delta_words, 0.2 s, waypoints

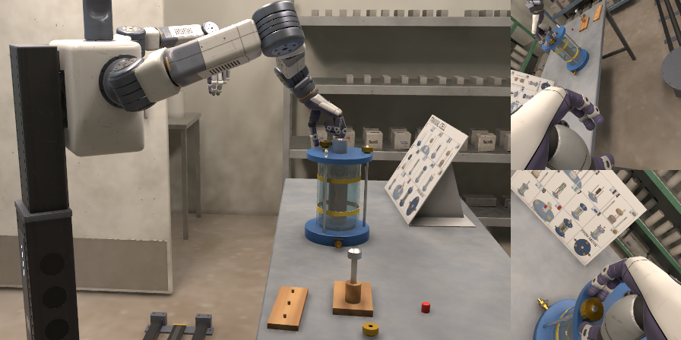R 194 326 1738, 0 100 -1, 98 0 20, 34, tips 15 22 124, 24 72 125, 6 71 126, -10 40 65, -22 39 59. L -148 244 2276, 0 100 0, -37 0 93, 39, tips 15 -20 125, 23 -73 125, 7 -74 125, -10 -40 66, -21 -39 59. Base. Camera 577, 0 23 97, 100 0 0

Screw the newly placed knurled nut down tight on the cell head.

R right 1 down 1 near 1 ccw 27 open 1t500500500i500500500m500500500r500500500l500500500 L right 0 close 1t500500500i500500500m500500500r500500500l500500499
